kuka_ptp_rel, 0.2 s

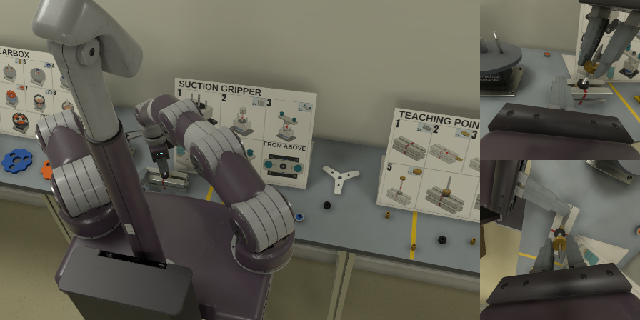R joints -47 75 19 40 0 47 107, 418 198 101, 0 -1 -100, 87 50 -1, 26. L joints 40 90 37 82 -49 -96 157, 399 255 61, 96 -17 -23, -18 -98 -1, 0. Torso joints 887. Base. Camera -501 -326 1417, 59 18 -79, 24 -97 -5

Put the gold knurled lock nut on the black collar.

R: PTP_REL {A1 0.02, A2 3.39, A3 -1.06, A4 -2.19, A5 0.00, A6 -0.13, A7 -0.02}
R: GRIP(16.3)
L: GRIP(0.3)
